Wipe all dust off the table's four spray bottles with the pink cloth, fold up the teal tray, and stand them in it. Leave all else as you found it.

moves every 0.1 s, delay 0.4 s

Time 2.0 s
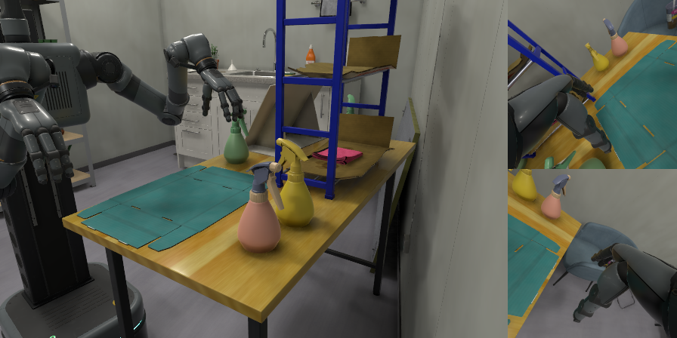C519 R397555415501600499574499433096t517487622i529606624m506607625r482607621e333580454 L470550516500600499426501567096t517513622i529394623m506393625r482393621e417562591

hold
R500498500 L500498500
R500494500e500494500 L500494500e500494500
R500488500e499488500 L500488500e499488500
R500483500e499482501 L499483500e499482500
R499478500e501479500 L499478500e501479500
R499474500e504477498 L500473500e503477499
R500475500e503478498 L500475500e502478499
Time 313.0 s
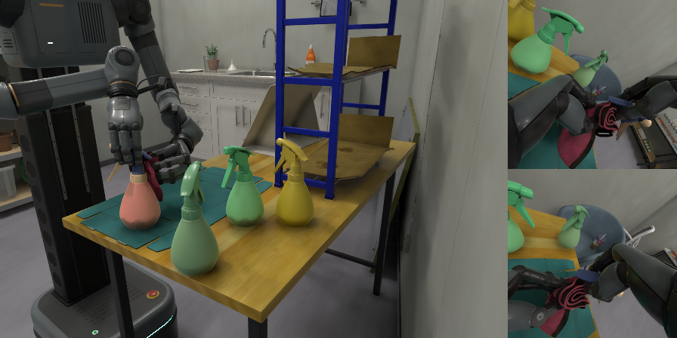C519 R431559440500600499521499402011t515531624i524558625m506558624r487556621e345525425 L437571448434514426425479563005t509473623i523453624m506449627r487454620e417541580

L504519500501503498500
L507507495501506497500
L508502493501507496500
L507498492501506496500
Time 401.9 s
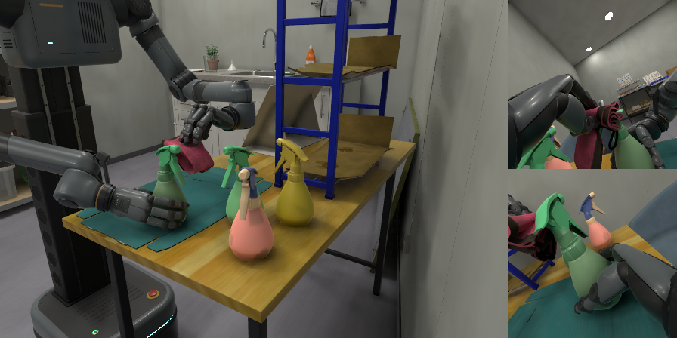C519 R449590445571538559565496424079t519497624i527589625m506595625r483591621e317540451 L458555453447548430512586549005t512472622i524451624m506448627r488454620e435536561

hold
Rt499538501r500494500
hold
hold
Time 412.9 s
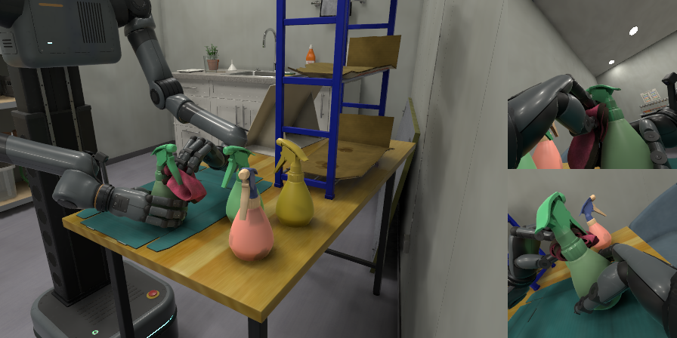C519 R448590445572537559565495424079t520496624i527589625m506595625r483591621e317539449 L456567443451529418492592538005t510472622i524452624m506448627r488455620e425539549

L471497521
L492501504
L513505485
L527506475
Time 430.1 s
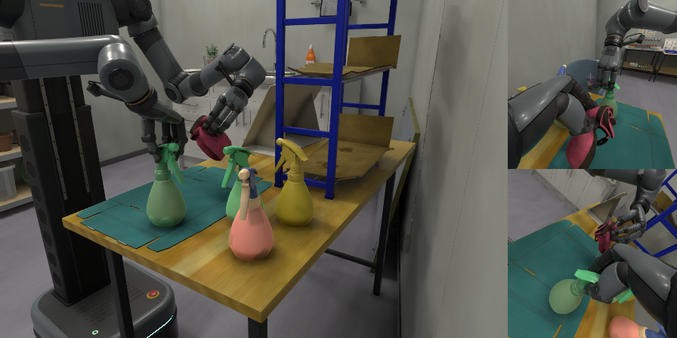C519 R446558443500600500547500588011t516529623i524557625m506556624r487554621e349505410 L466551478440576474484520597005t509473623i523454624m506449626r488454620e431537573

R489499498500455501500 L476514496475500494500e473503505
R488499497500456500500 L476514496476500494500e483500510
R488499497500455500500e523483505 L476514496476499494500e489499507
R489500498500458501500e523473501 L477514495476499494500e493500502
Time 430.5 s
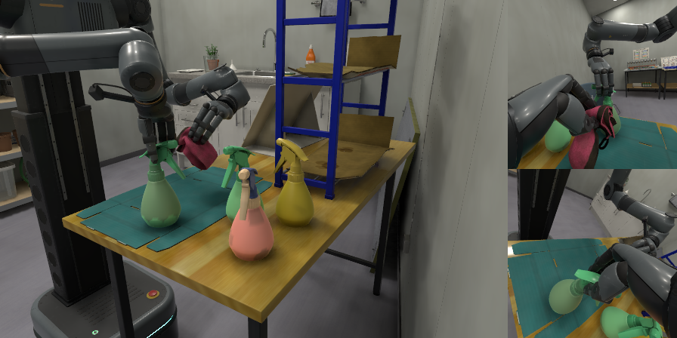C519 R442557441501600500488500599011t516529623i524557625m506556625r487554621e359502411 L457556475448568448487554583006t510472623i524452624m506448627r488454620e414542575

R492499497500468501500e518471499 L479513495478500494500e498500499
R494501497500479500500e511479499 L481512496481500494500i498521489e503501496
R496505498499489500500e506491500 L485510497484500495500t509469489i499518491m500514492r500502499e505501496
R498507500 L487508494488500497500t508477493i499514493m500512493r500501500e507501495
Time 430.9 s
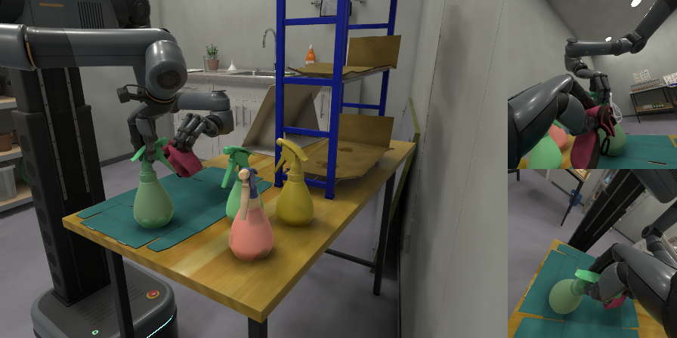C519 R436557440500600500424500565011t516529623i524557625m506556625r487554621e372494415 L446562472455546424493583555005t511472623i524452624m506448627r488455620e404543578

R500505501 L489507487t507483496i499511495m500510494r500499500e508500493
R500505500 L490507481e507500491
L490507480r500501500e508500492
L491506483r500501500e509500494
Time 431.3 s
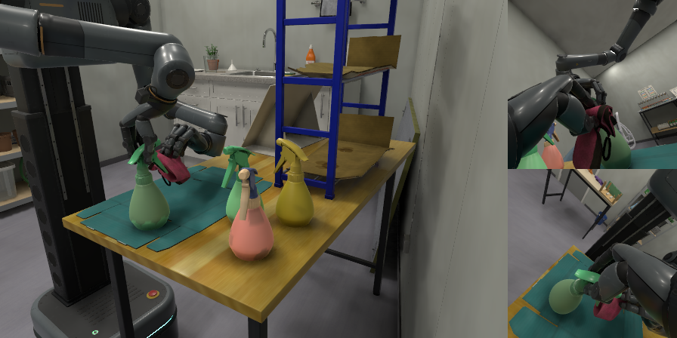C519 R435558440500600500413500548011t516529623i524557625m506556624r487554621e375489414 L440565470457531415499594535006t511472623i524451624m506448627r488455620e405543577

L494505487e506501494
Ri498476489 L496503490
Lm500510495
hold
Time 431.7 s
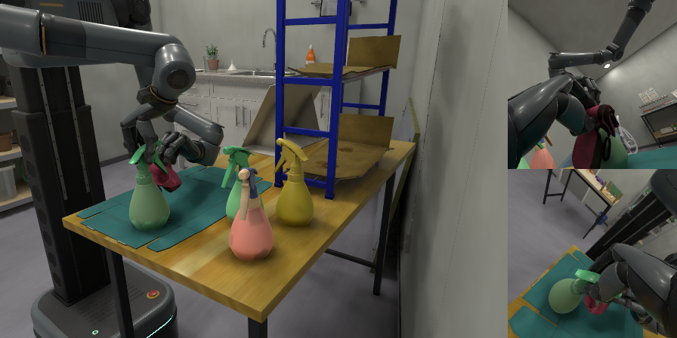C519 R435559440500600500413501548011t516529623i524557625m506556624r487554621e375489415 L435569462457529414499595532007t511472623i524451624m506448627r488454620e409543573

L500500500
hold
hold
hold
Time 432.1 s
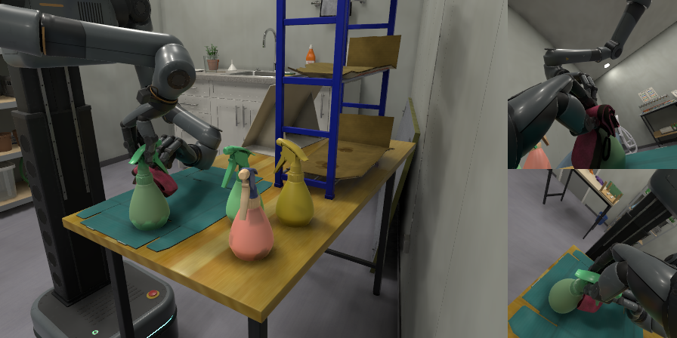C519 R435559440500600500413501548011t516529623i524557625m506556624r487554621e375489415 L434569460457529414500595532007t511473623i524451624m506448627r488454620e410544571

hold
L500500500
hold
hold
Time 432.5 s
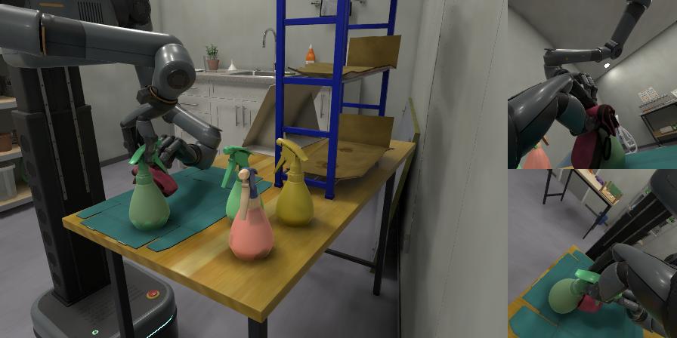C519 R435559440500600500413501549011t516529623i524556625m506556624r487554621e375489415 L434569460457529414500595532007t511473623i524451624m506448627r488454620e410544571

hold
hold
L505497508
L509494515499500500500
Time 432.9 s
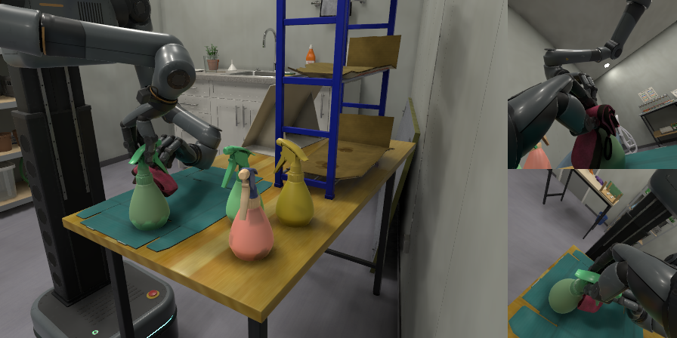C519 R435559440500600500413501549011t516529623i524556625m506556624r487554621e375489415 L434569460457529414500595532007t511473623i524451624m506448627r488454620e410544572

L508490513494501499500
L505488505489502498500
L500494494492501498500t507481495m500511494
L494501486497501500500t507477494i499514494m500512494r500501499e507500491
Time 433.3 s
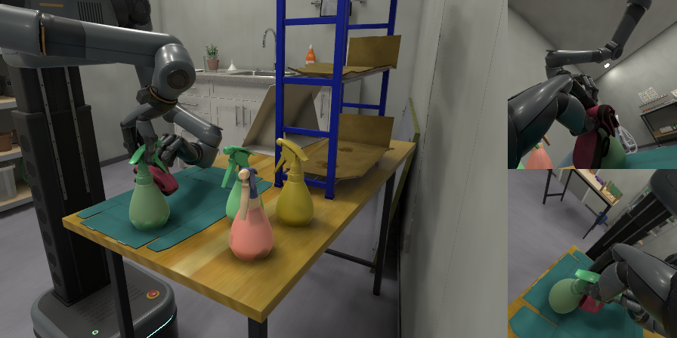C519 R435559440500600500413500549011t516529623i524556625m506556624r487554621e375489415 L435568462457529414500595533007t511473623i524451624m506448627r488454620e410543573

L492505486t507478494e509499494
L495506489t506483496i499512495m500510495e508499495
L497504494
Lr500499500
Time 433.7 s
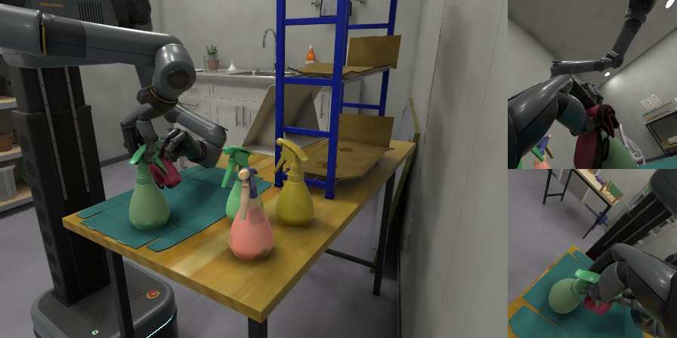C519 R435559440500600500413500548011t516529623i524556625m506556624r487554621e375489415 L436565463457521412502597522007t512472623i524451625m506448627r488454620e410544571

hold
Rt506536485i498476488m500491496
hold
hold
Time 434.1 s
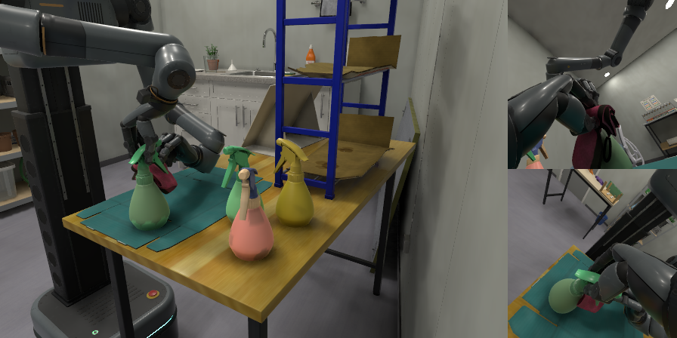C519 R435559440500600500413500548011t516529623i524556625m506556624r487554621e375489415 L434567459456521413502598522007t512473623i524451625m506448627r488454620e413543569

hold
hold
hold
hold
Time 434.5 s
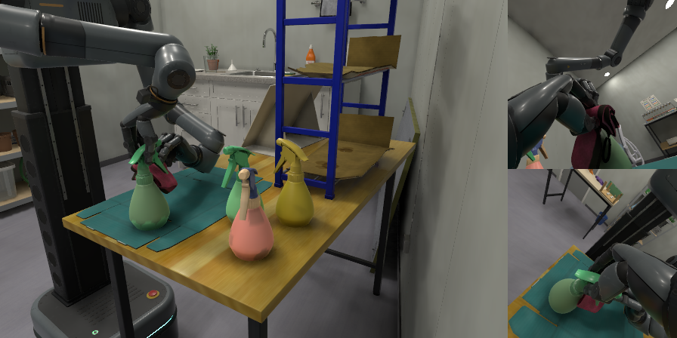C519 R435559440500600500413501548011t516529623i524556625m506556625r487554621e375489415 L434567459456521413502598522007t512473623i524451625m506448627r487453620e413543569

hold
hold
hold
hold
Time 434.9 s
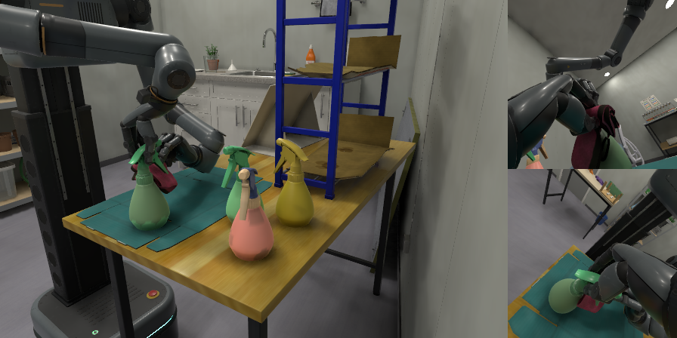C519 R435559440500600500413501548011t516529623i524556625m506556625r487554621e375489415 L434567459456521413502598522007t512473623i524451625m506448627r487453620e413543569

hold
hold
hold
hold
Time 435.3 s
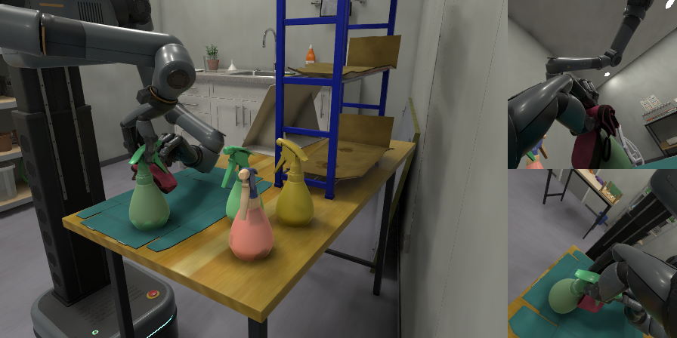C519 R435559440500600500413501548011t516529623i524556625m506556625r487554621e375489415 L434567459456521413502598522007t512473623i524451625m506448627r487453620e413543569

hold
hold
hold
hold
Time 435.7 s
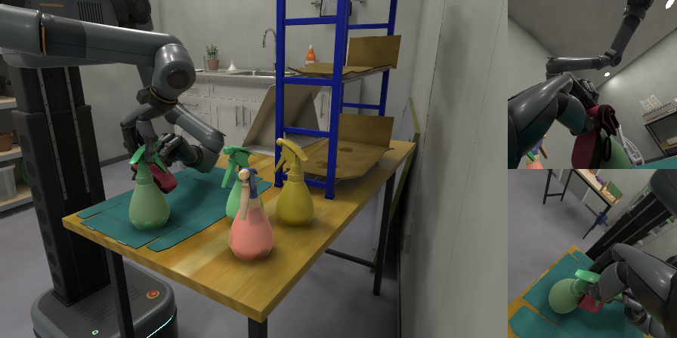C519 R435559440500600500413501548011t516529623i524556625m506556625r487554621e375489415 L434567459456521413502598522007t512473623i524451625m506448627r487453620e413543569

hold
hold
hold
hold
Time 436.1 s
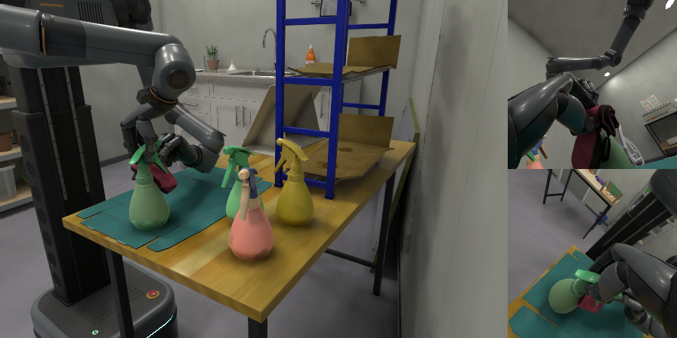C519 R435559440500600500413501548011t516529623i524556625m506556625r487554621e375489415 L434567459456521413502598522007t512473623i524451625m506448627r487453620e413543569

hold
hold
hold
hold
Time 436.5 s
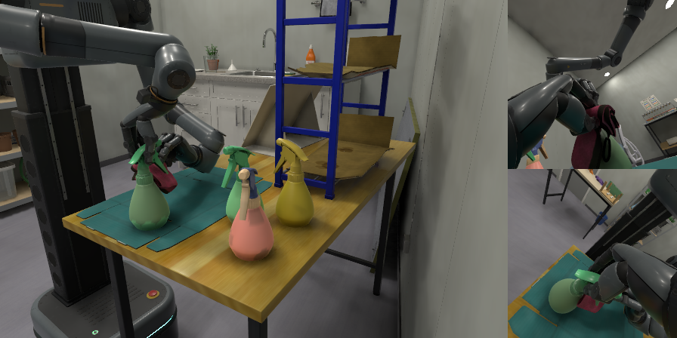C519 R435559440500600500413501548011t516529623i524556625m506556625r487554621e375489415 L434567459456521413502598522007t512473623i524451625m506448627r487453620e413543569

hold
hold
hold
hold
